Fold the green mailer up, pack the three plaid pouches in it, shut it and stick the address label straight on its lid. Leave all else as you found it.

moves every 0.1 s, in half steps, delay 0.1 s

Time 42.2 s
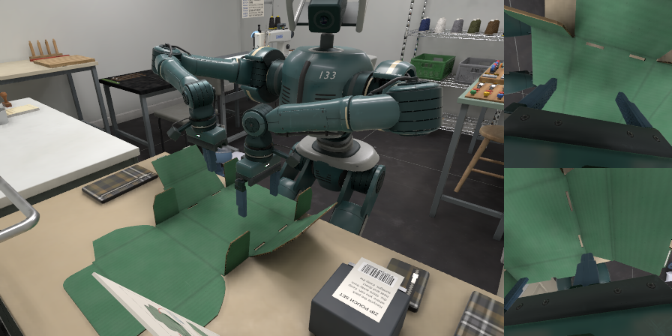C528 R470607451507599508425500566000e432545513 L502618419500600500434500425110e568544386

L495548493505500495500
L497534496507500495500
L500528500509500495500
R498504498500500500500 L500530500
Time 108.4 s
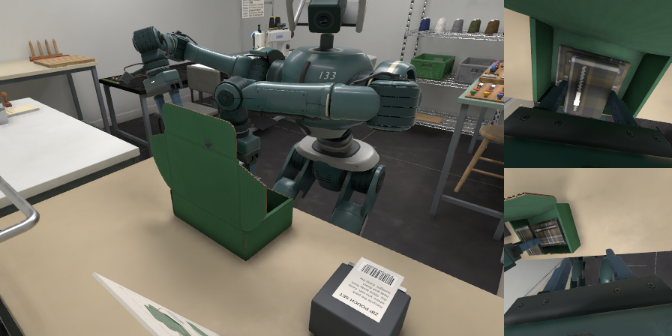C528 R445577463525594478430533563065e433539549 L488600416500600500426500567074e559544390

L498502500
hold
hold
L500526500
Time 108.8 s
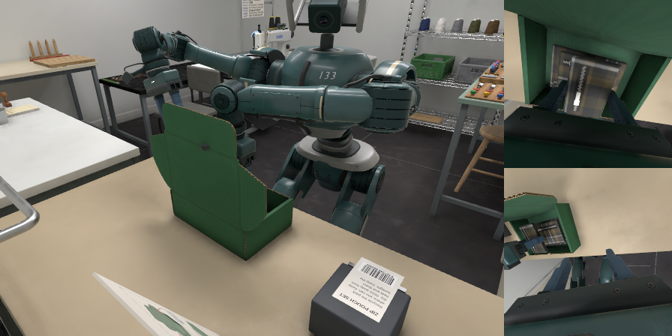C528 R445577463525594478430533563065e433539549 L487602417500600500426500567074e557545391

L500552500
L500558500e494520499
L500548500
L500536500
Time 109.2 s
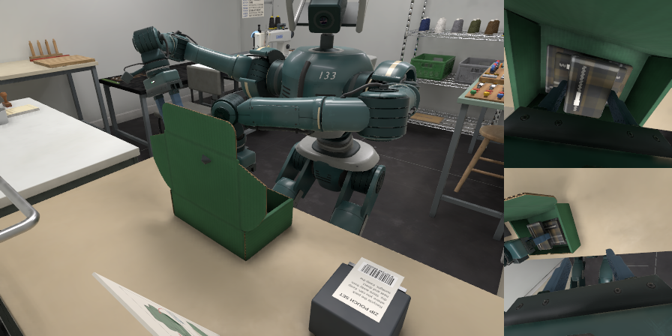C528 R445577463525594478430533563065e433540549 L487610417500600500426500567074e557549391

L502526500
L500514500
hold
hold
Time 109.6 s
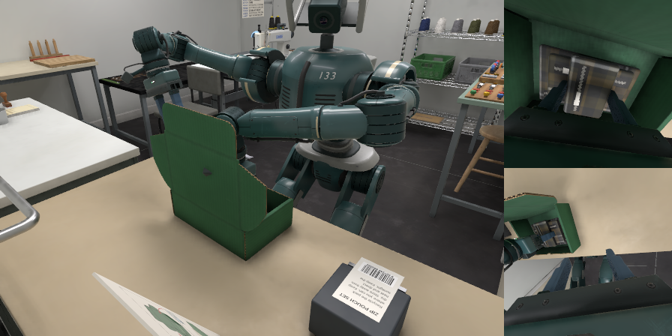C528 R445577463525594477430534563065e433540549 L487616417500600500426500567074e556551390

hold
L500500500500500500510
hold
hold
hold
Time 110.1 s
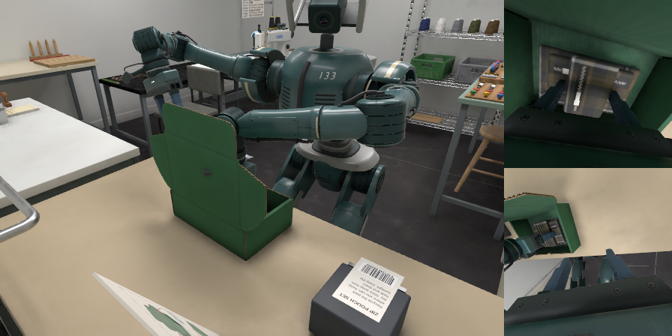C528 R445577463525594478430533563065e433540549 L487617417500600500426500567084e556551390

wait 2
L500486500
L500462500
L500442500
L500434500
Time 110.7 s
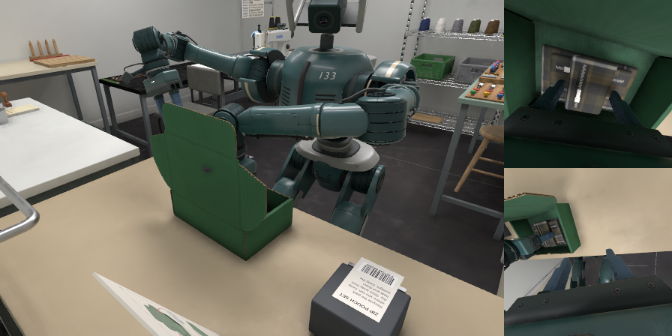C528 R445577463525594478430533563065e433540549 L487613417500600500426500567084e557550390

L500440500
L500456500
L500472500
hold
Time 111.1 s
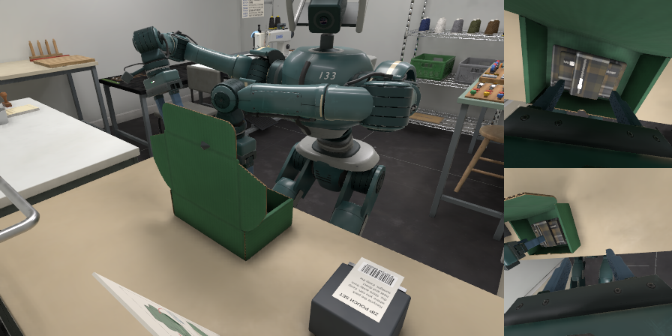C528 R445577463525594478430534563065e433540549 L487600417499600500426500567084e557544391

hold
hold
hold
R515480482495500495460 L507470495507500507460
R533456464489500489460 L516438488516500516460
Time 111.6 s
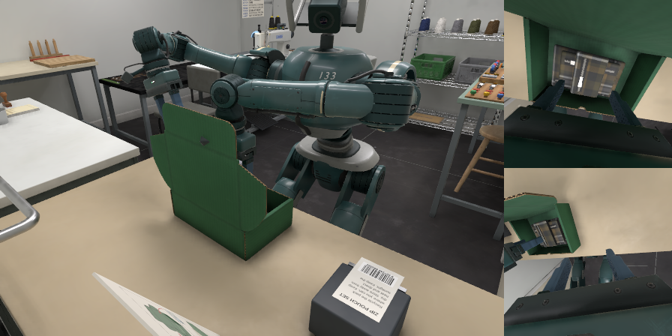C528 R445577463525594478430534563065e433540549 L487599417500600500426500567084e557543391

R549434446486500484460 L526406483523500527460
R559420435482500482460 L531384482530500532460e592486472
R564412430481500479460 L533374480532500534460e592490478
R564410428481500477465 L533370478531500536460e585498483
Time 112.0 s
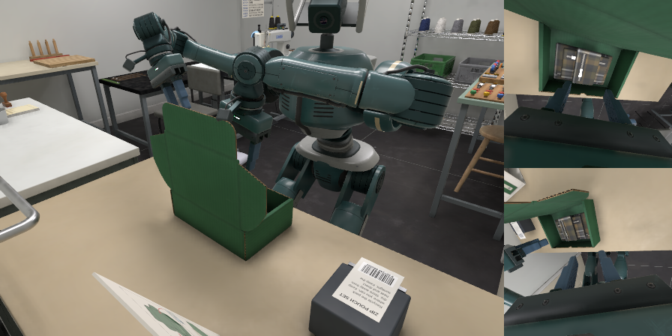C528 R455564452535588468434547559035e433535542 L492580414482597516428475565056e573541386

R559414423481502479500 L533370476533500537460e572500489
R549420416482502482500 L526374473534500535462
R523436404486500484500e514478421 L493390459528500530500
R496458393487500488500e518484410 L459412440523500525500
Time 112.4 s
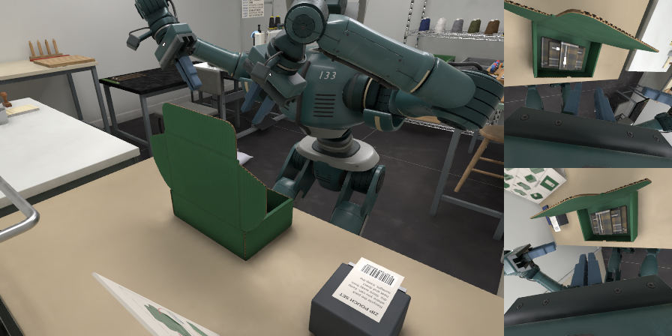C528 R468545436547577457443564551000e435529530 L499551409457582538439442555020e589541383

R472484404493500493500e519494416 L435452441514502514500
R466498423 L430488450
R469504445 L440504464
R479504463 L459506476500498500500
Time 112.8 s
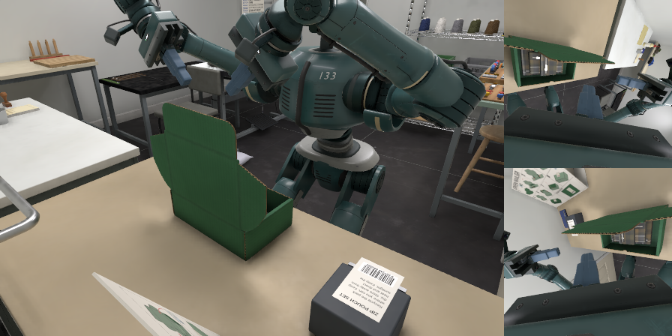C528 R465539415553571453447570548000e439527511 L487539397448571548448429548000e579539385

R490502481 L477506489
hold
L498502500
R498500502
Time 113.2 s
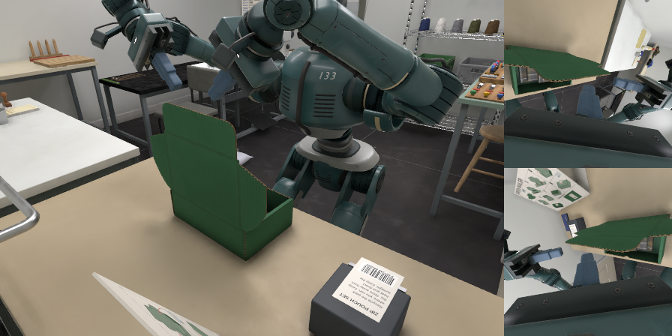C528 R462539410552571453447570547000e441528505 L482540394447571547448429547000e573539387

R498504500 L498504498
R498522500 L493522495
R496540499 L487542490
R496542499 L489544492
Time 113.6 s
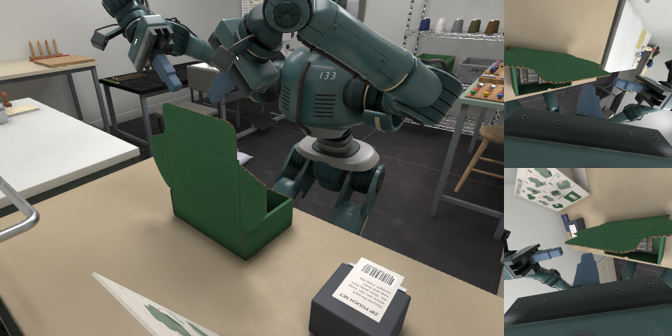C528 R462541410552571453447570547000e440528506 L481541393447571547448429547000e573540386

R500534500 L498534500
R509520507 L509520507
R514514514 L514516514
R516518518502498500500 L516518516
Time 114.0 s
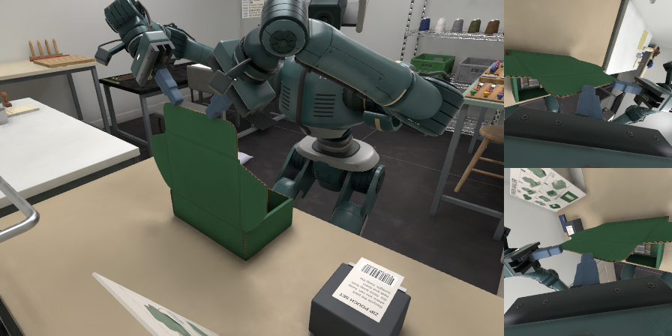C528 R463547411552571452447571547000e438532508 L481548393447570547448429547000e574544385

R517520520e493498525 L520522519
R523528523 L523528523
R525536527 L525536525
R527554528 L525554527
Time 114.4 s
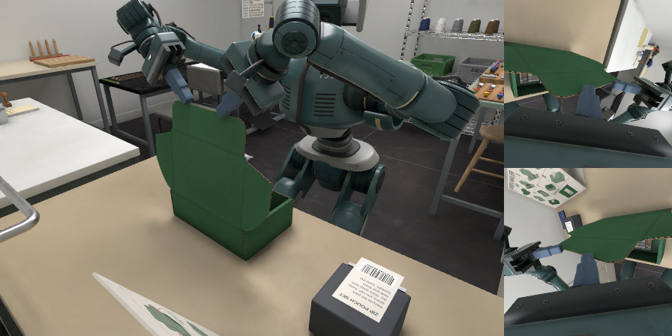C528 R467548416553570452447571546000e436531514 L485549399446569547449428547000e581545383

R523570525 L523570523e543526492
R517572520 L518572518e535522495
R512568514e490522515 L511568511
R500564500e494516503 L500566498
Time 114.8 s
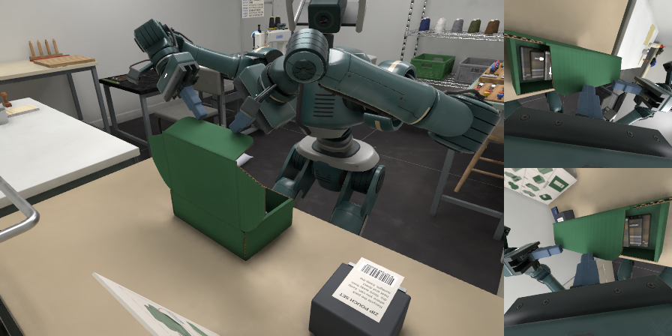C528 R472560422553571453447571547000e433536521 L490561404447570547448429547000e589551381

R491556491 L491556489
R488544486 L488546484
R488526486 L490530487
R500496500 L500502498
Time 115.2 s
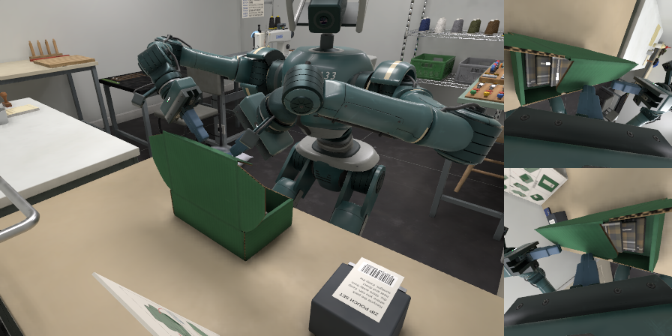C528 R471573420553571453447570547000e432540520 L489573403447570548448429547000e590556381

R512464514 L513466512
R512426514 L513426512
R505408507 L507410505
R502440502 L502440502
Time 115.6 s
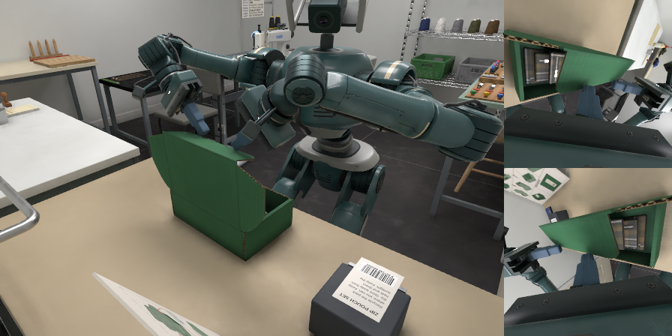C528 R472565422553571453447570547000e432537521 L490566404447571547448429547000e590553381

R502480500 L500478502
hold
hold
hold
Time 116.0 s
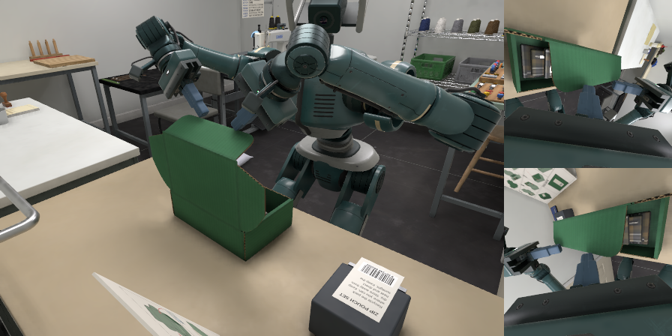C528 R473557422553571453447570547000e434535521 L491558404447571547447429547000e588549382

hold
hold
R500502500
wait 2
R483504508513518490528e500494512 L510502483512482487528
R463504517527538477500e501488524 L523502467525462475500
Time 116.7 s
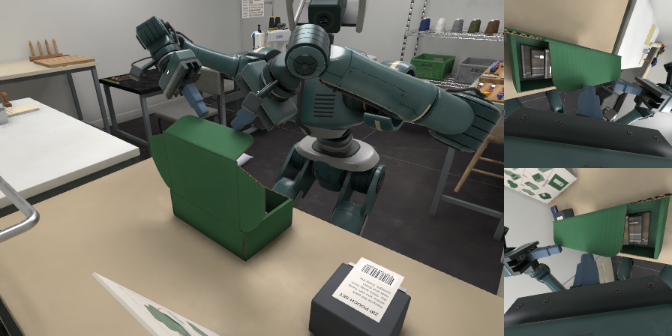C528 R473558422553571453447570547000e433535521 L491558404447571547447429547000e588549382

R450502526536550469500e500490530 L530502454534450468500
R444502529541558465500e500492532 L533504448539442463500
R440504530545562464500e500494530 L536504444542440459500
R441504531545560464500e503490525 L535504446542440459500
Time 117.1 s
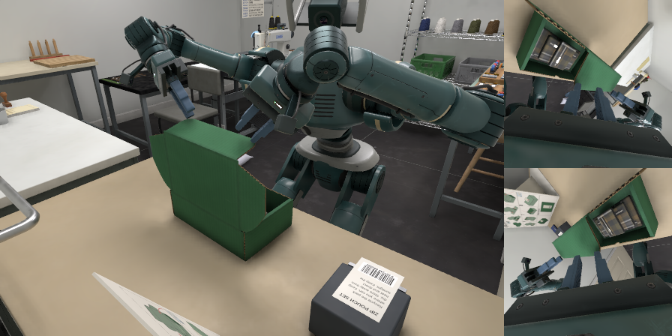C528 R463558427551572453484562577028e433533527 L497559395447572545422438506028e594548382

R442504529543560463500 L536504444540440459500
R440504528543560463500 L536506442539440461500
R434514528545560462500 L534514438541438461500
R428526525543558465500 L531526433539442461500
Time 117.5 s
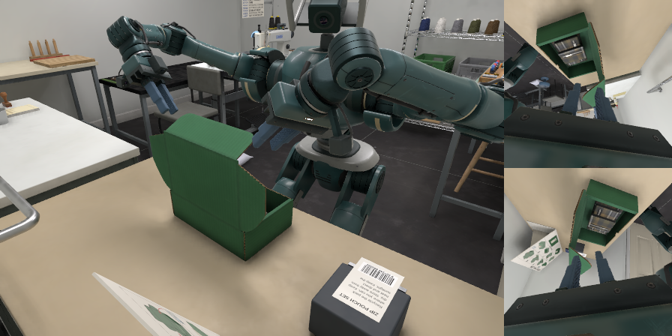C528 R450559434550573454537530588028e434531532 L505559383449574544417470453028e599546382

R434544511529540476500 L517544434528460473500
R446556497513520490500e492518483 L501558446512482487500
R469558488e494514483 L492558469503494494500
R492548487 L489548490500498498500
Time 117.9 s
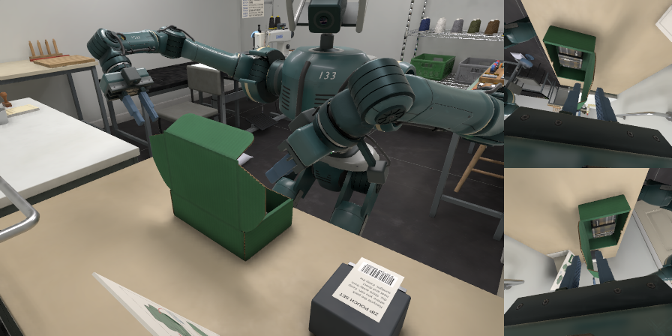C528 R435568436550574455566501575028e433534531 L509568369450574545432499426028e598548382

R501528492500500500500 L492526499
L496510499
hold
hold
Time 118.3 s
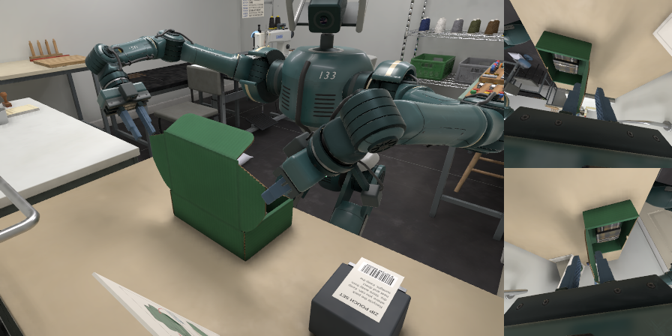C528 R434575434550574455566500575028e432536530 L507575367450575544433499426028e597550381

hold
hold
R500498500
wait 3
R518526484 L482526516
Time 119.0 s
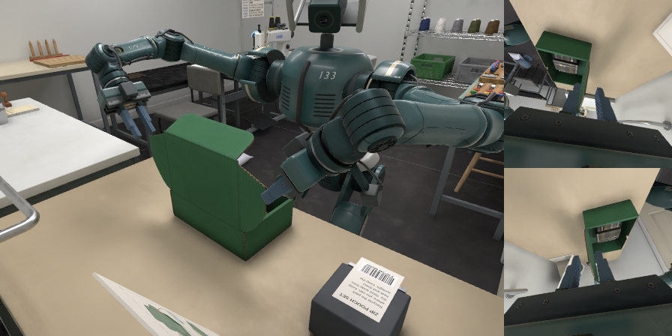C528 R434574434550574455566501575028e432536530 L507575368450575544433499426028e597550381

R534552468 L466552532e496512499
R532552468 L466552530
R523536479 L477534521
R513518490 L488518513
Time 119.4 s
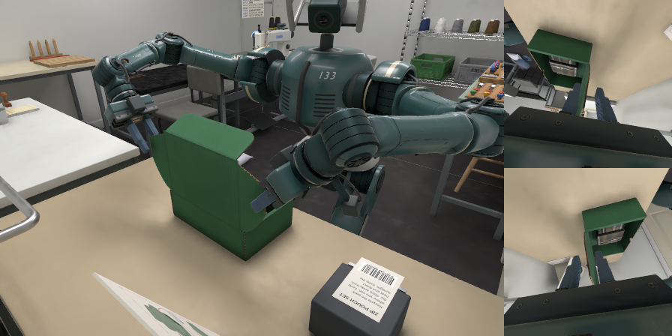C528 R440582429550574456566500575028e432538526 L502583372450575544433499426028e596552381

hold
hold
hold
R500500500500500500472 L500500500500500500472
hold
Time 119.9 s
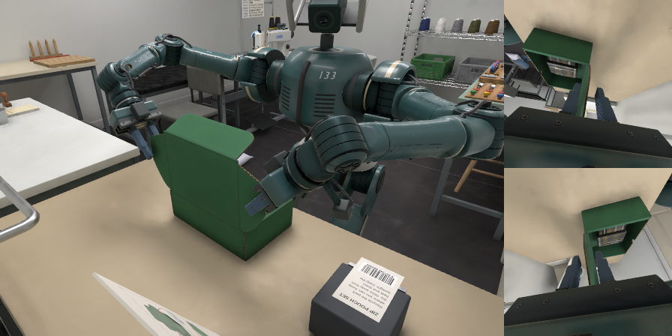C528 R441585428550574455566501575028e432539525 L500585374450575544433499426028e595553381

hold
hold
hold
hold
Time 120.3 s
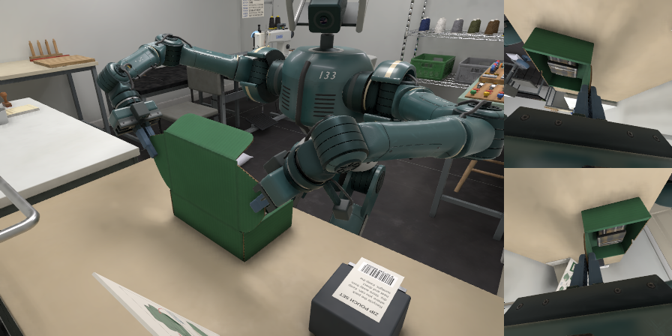C528 R441585428550574455566501575003e432539525 L500585374450575544433499426003e595553381

hold
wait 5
R502500502500510500500 L502500502500490500500
R507500507500526500500 L505500507500474500500
R515500512500546500500e507472555 L508500513500452502500
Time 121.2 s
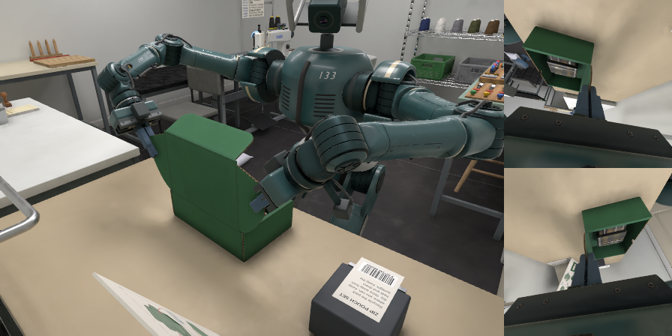C528 R441585428549574454568500573002e432538527 L500585374449575543435500424002e596553381

R520500515502566500500e518450563 L512500520500432500500
R523500511502568500500e526440548 L511500522500432500500
R519500507502554498500e529438522 L506500519500446500500e541472513
R516500502502542498500 L502500514500458500500
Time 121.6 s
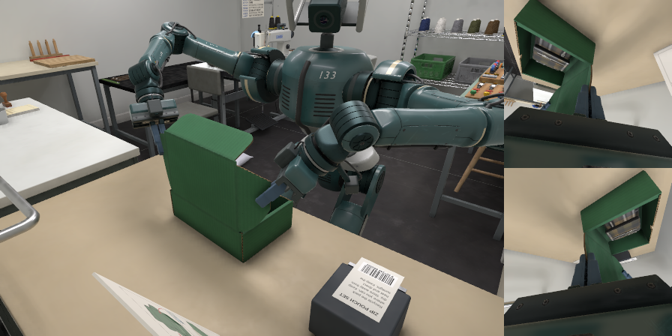C528 R445585431524574437593501538002e435530539 L502585378435574517473499404002e611551384

R514500502502538498500 L500498514500462500500
R514500504502536498500e536442487 L502498514500464500500
R514500504502538498500e526462485 L500500514502464498500
R514502502502538498500e521470481 L496500512502462500500
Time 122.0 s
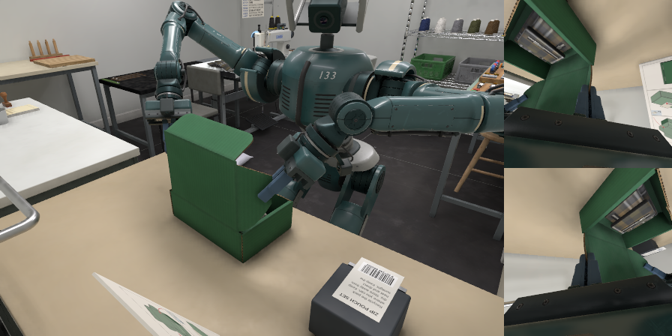C528 R449585431505573432600501509002e443516538 L503585382433574497503499400002e615546385

R514502498502538498500e522472475 L496500512500460500500
R514502498502540498500e516480472 L496500514500462500500
R514502498502542498500e506492469 L496500514500460500500e469494494
R517504494502554498500e499504449 L492500517500446500500e443498490
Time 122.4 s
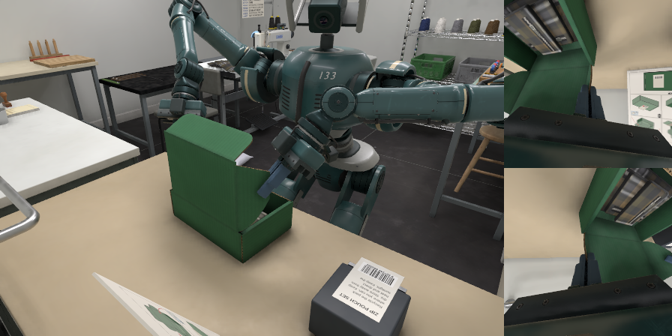C528 R452584431485573433598501480002e447510533 L502585385436574479532500405002e611541385

R522504489502572498500e497514419 L485500520500428502500
R520504486502574498500e501520403 L483498520500426502500
R516504488502564498500e514510407 L484498516502436500500
R506504497502526498500 L493500505500474502500
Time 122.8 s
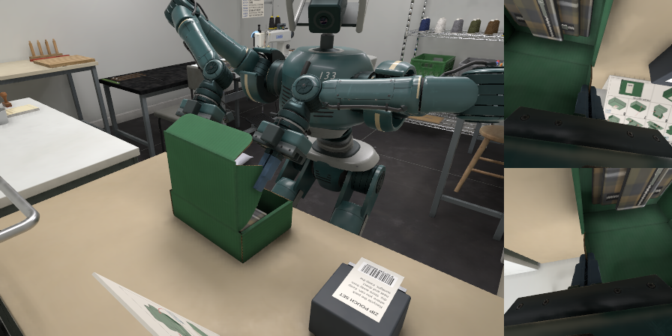C528 R456584429457573447578500438002e447512518 L499585389453574452571500430002e593537384

R493504507502482498500 L509500493500518502500
R482504514502452498500 L516500484500550500500
R478504515503436496500e452540605 L517500476500566500500
R476504515502432498500e463544600 L517500476500568500500
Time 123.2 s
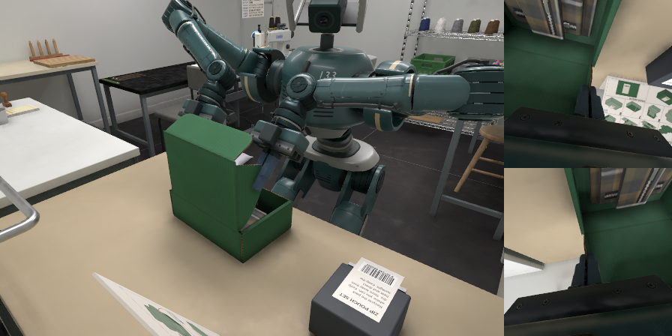C528 R456584429461573444582500443002e444515520 L500585388450574455566500425002e596539384

R478504511500438498500e476540577 L513502478498560500500
R479504507500444498500e478544558 L509502479498554500500
R481502504500454500500e476554541 L507502481500546500500
R490502503500472500500e483540522 L504502488500528500500
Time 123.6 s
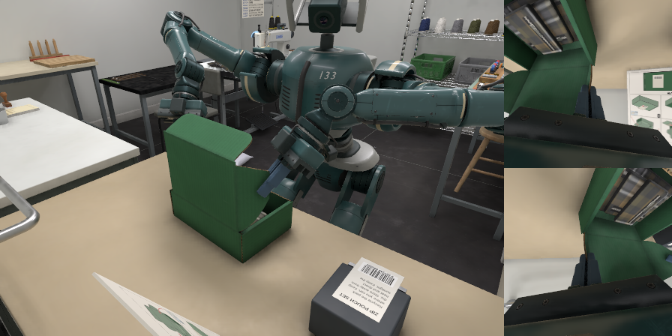C528 R451584431491574433599501487002e437525538 L502585384435574484524500403002e612545385

L503502494
hold
hold
R500502502500500498538
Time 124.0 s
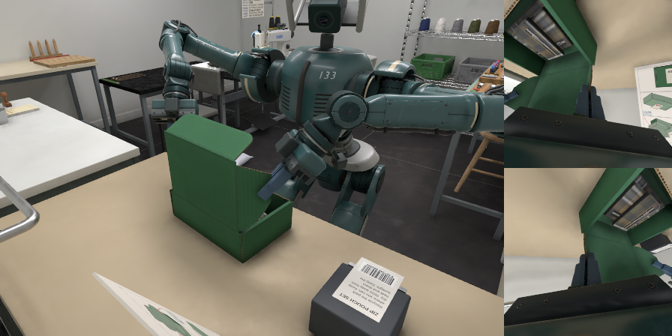C528 R450584431499574432600501499002e435530541 L502585382433574492512500401002e614547385

hold
Re496510503
hold
hold
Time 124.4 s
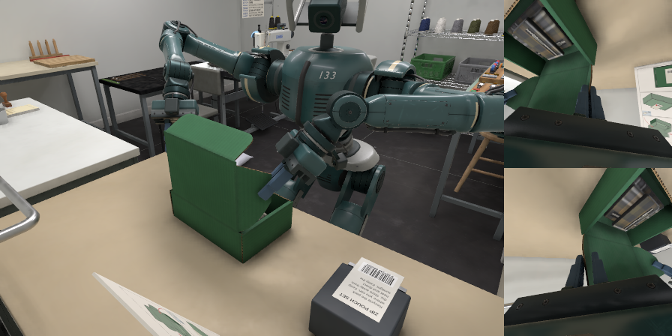C528 R450585432499574433600500499020e434531541 L503585382433574492512500401002e614547385

hold
hold
hold
R500496500
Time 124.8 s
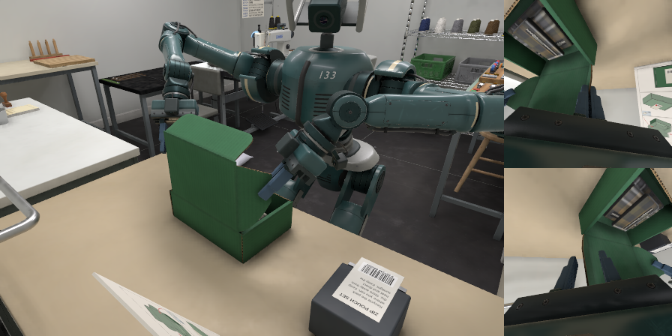C528 R450585432499574432600500499040e434531541 L503585382433574492512500401002e614547385

R501490508
R500480518e499512522
R500464532
R496452542500494500500
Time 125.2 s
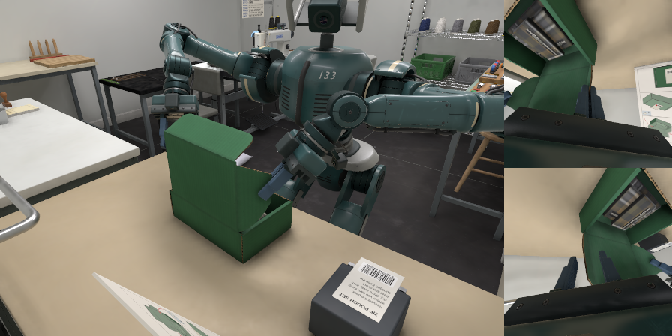C528 R450581435499574432600500499040e434532544 L503585382433574492512500401002e614547385

R481454536500474500500e498536544
R465470522500452500500e489550521
R456488500498438500500e483548490
R457502486492432497500e481540461
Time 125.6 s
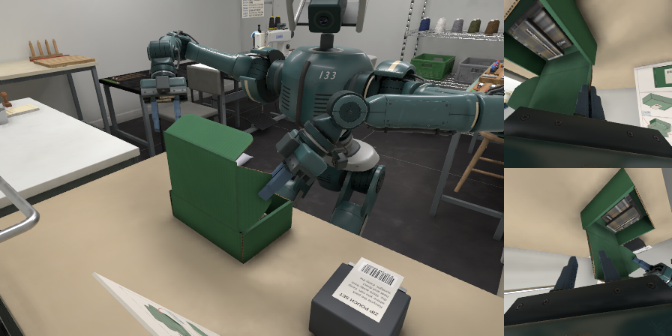C528 R444573441516574434597500524040e434539552 L503585382433574492512500401002e615547385

R471518474483434490500
R484528466476438485500
R493532465474446482500
R499528466474454482500
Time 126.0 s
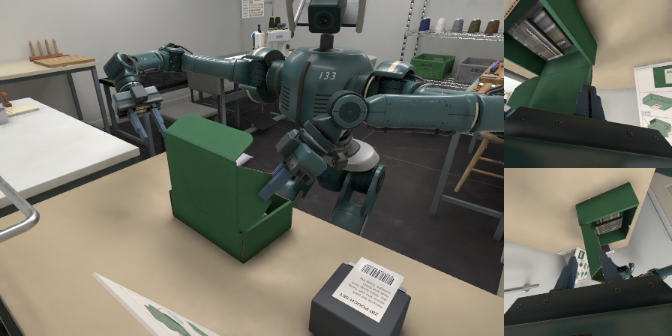C528 R439577435553562442575499567040e430548541 L503585382433574492512500401002e615547385

R517516460483472490500
R540506455494490497500
R550500454
R550500456
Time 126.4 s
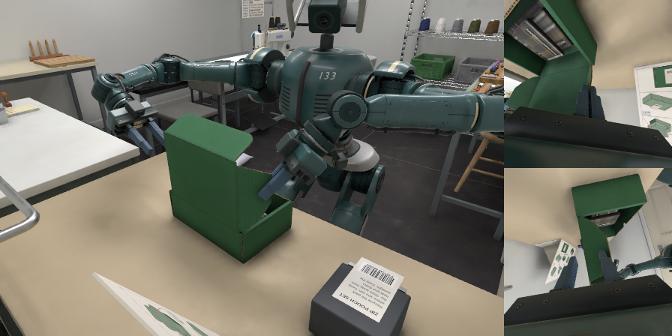C528 R445580426567553448561501579040e428555528 L503585382433574492512500401002e614547385

R550500454e504488468
R548500456
R530500472
R510502489
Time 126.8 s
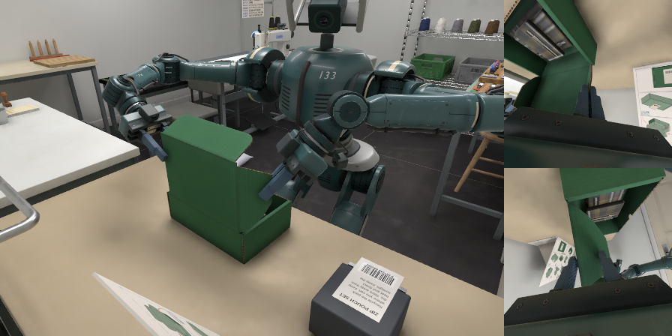C528 R455580417567553448561501579040e429553521 L503585382433574491513500401002e615547385

hold
hold
R502500502500500500460
R504500503
R502500500
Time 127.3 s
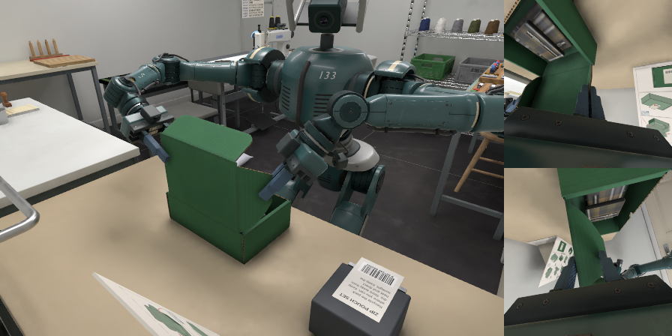C528 R455580417566553447562501579037e429553521 L503585382433574491513500401002e615547385

R501500496
R499500496
R499500496
hold
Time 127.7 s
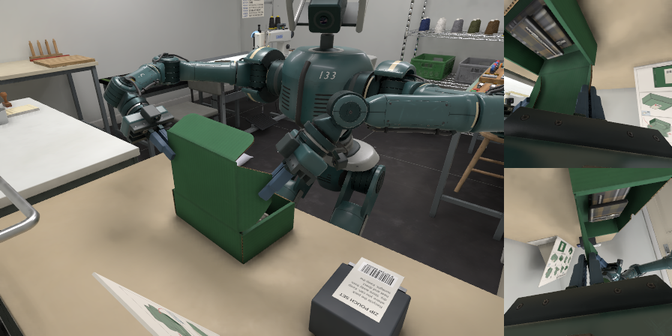C528 R455580417566553447562501579006e429553520 L503585382433574492512500401002e615547385

hold
hold
L500500502500500500534
hold
